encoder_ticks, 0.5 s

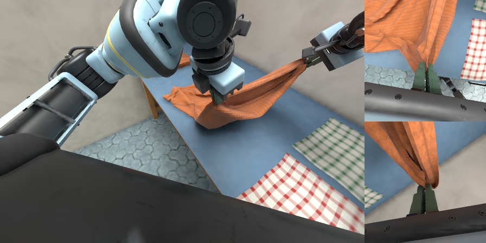R joints 125 43 -88 80 -116 72 -87, 715 -325 1071, 63 -12 -76, 65 62 44, 4. L joints 110 15 -61 111 78 -104 44, 445 -14 1070, 25 -25 -93, -71 -70 -1, 4. Torso joints 409. Base. Head 14 54. Camera 183 18 1305, 56 14 -81, 25 -97 0
3465,2540,1050,2956,731,2867,1064,4,3301,2215,1351,3313,2931,869,2553,4,409,0,0,2048,2211,2668

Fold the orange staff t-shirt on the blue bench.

3375,2515,1069,2906,721,2855,1040,7,3223,2217,1346,3285,2914,880,2519,7,459,0,0,2048,2211,2666
